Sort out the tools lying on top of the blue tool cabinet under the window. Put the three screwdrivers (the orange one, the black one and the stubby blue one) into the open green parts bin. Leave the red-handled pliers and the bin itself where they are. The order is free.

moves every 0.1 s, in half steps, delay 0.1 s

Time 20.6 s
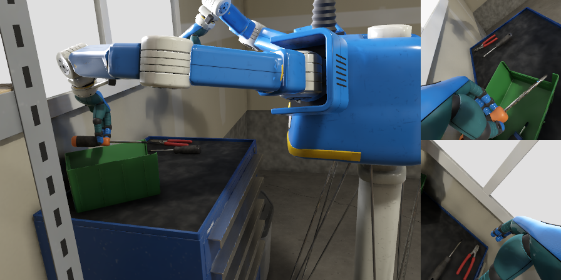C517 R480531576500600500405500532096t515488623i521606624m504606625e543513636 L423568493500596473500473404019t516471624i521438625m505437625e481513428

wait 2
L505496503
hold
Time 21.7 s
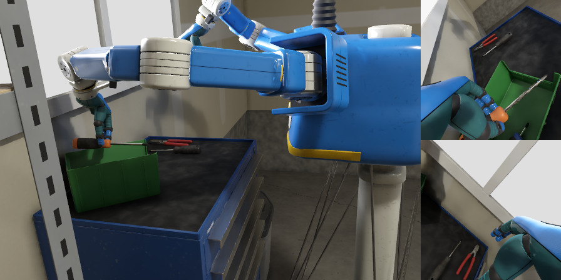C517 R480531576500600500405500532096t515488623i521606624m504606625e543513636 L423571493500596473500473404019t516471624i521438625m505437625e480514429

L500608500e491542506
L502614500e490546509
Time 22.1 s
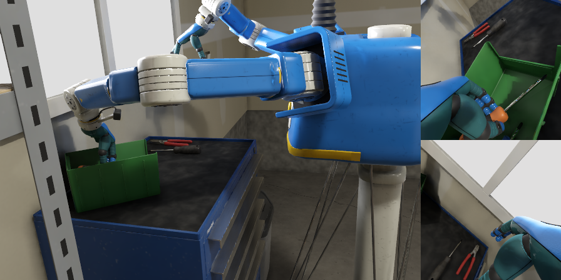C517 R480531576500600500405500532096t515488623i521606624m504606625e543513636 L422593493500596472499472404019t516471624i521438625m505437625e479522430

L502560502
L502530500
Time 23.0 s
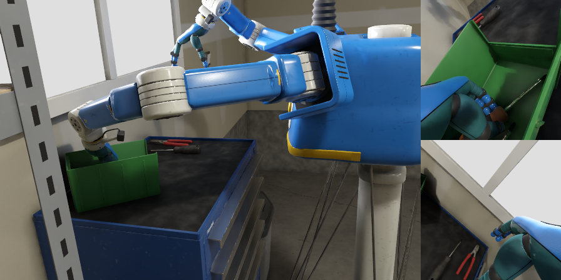C517 R480531576500600500405500532096t515488623i521606624m504606625e543513636 L422604493499596472499472404019t516471624i521438625m505437625e478528431

Lt500503500i500497500m500497500
Lt500505500i500495500m500495500
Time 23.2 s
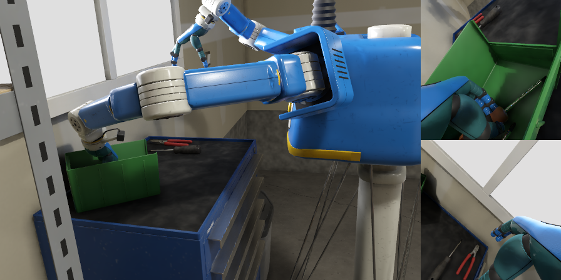C517 R480531576500600500405500532096t515488623i521606624m504606625e543513636 L422604493499596472499472404021t515473624i521437626m505436626e478528431

Lt500507500i500492500m500491500
Lt500505500m500494500
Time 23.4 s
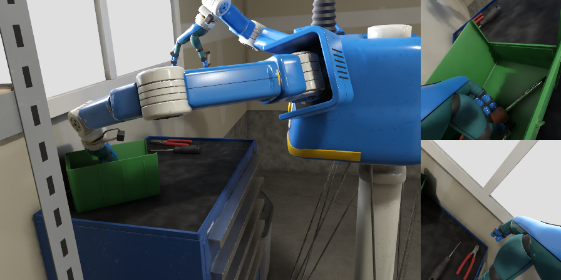C517 R480531576500600500405500532096t515488623i521606624m504606625e543513636 L422604493499596472499472404025t515475624i521434626m505434626e478528431

Lt500502500
Li500499500
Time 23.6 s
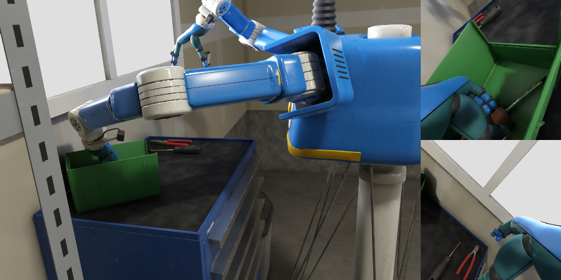C517 R480531576500600500405500532096t515488623i521606624m504606625e543513636 L422604493499596472499472404035t515479624i521429626m505428626e478528431

Lt500499500
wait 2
L502466502t500510500i500490500m499490500
L502432502
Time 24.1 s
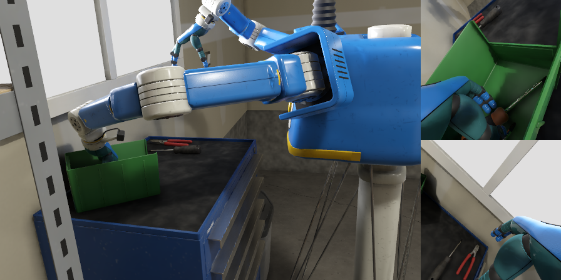C517 R480531576500600500405500532096t515488623i521606624m504606625e543513636 L422604493499596472499472404035t515478624i521428626m505428626e478528431

L502396502
L506384499e509450494
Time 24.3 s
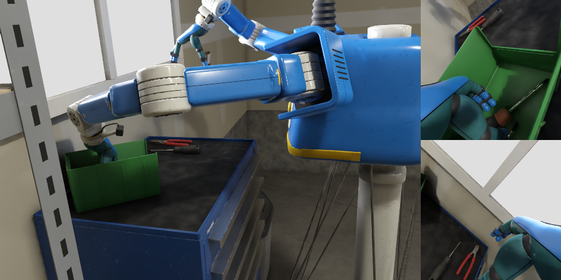C517 R480531576500600500405500532096t515488623i521606624m504606625e543513636 L422598494499596472499472404049t515485624i521421626m504421626e478525430

L504374501e506446501
L508378508e507448505
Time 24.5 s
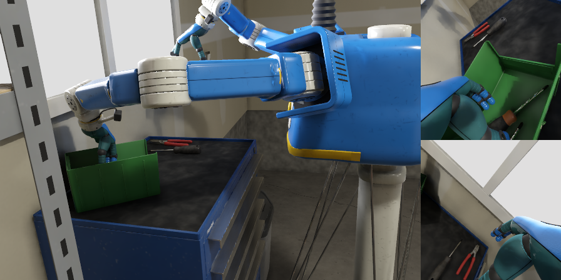C517 R480531576500600500405500532096t515488623i521606624m504606625e543513636 L422587494499596472499472404055t515488624i521418626m504418626e479521429

L521392530502500500500
L535412556502502500500
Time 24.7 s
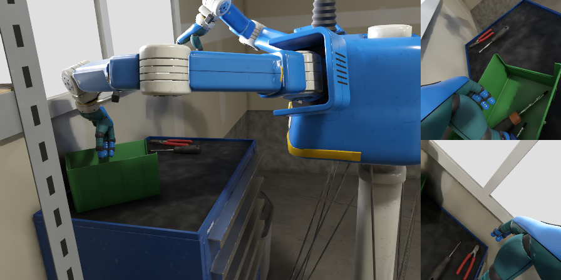C517 R480531576500600500405500532096t515488623i521606624m504606625e543513636 L423576494499596472499472404055t515488624i521418626m504418626e480515429

L551452579504504499500
L561488595506506499500
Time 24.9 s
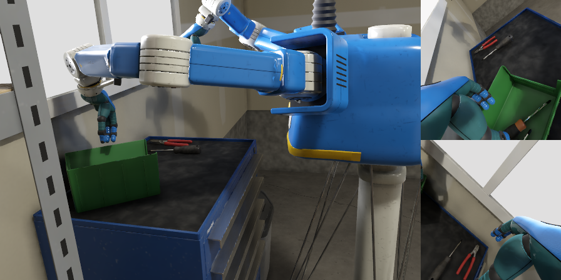C517 R480531576500600500405500532096t515488623i521606624m504606625e543513636 L426567499499596473499473404055t515488624i521418626m504418626e480512430

L566514602508506498500e483502535
L565520602508508500500
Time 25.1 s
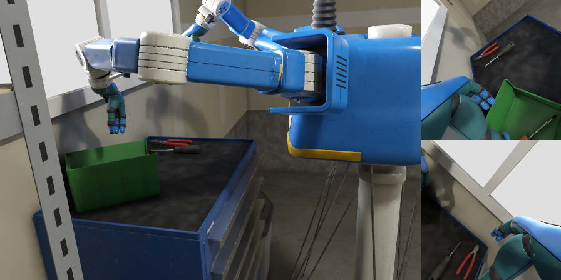C517 R480531576500600500405500532096t515488623i521606624m504606625e543513636 L431565508499597475497475403055t515488624i521418626m504418626e479511432

L565526602510508500500
L566530598510510500500
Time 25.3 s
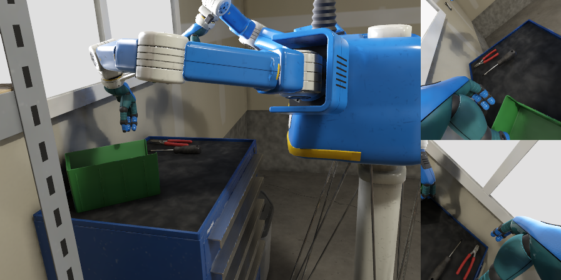C517 R480531576500600500405500532096t515488623i521606624m504606625e543513636 L437567518498597477495477403055t515488624i521418626m504418626e477511436

L565536596512510497500e482520545
L563538594512510499500e481522552
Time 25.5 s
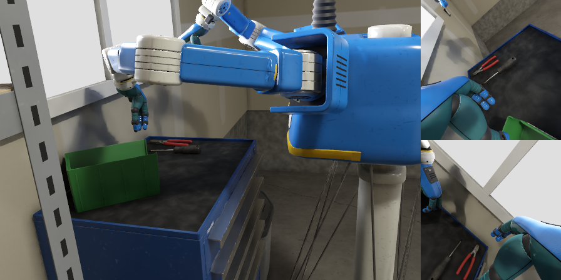C517 R480531576500600500405500532096t515488623i521606624m504606625e543513636 L443570528498598480492480402055t515488624i521418626m504418626e475513440

L561542595512510499500e482524555
L561544595512510499500e483528559
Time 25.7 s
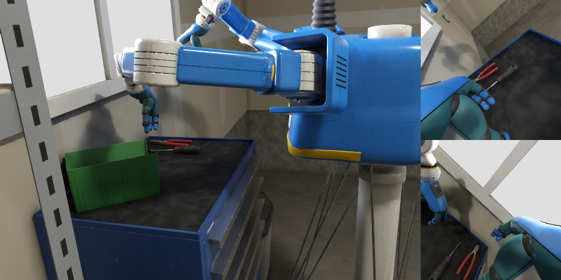C517 R480531576500600500405500532096t515488623i521606624m504606625e543513636 L449574537498599484488484402055t515488624i521418626m504418626e474515445

L563544594514510497500e484530565
L562542592514510497500
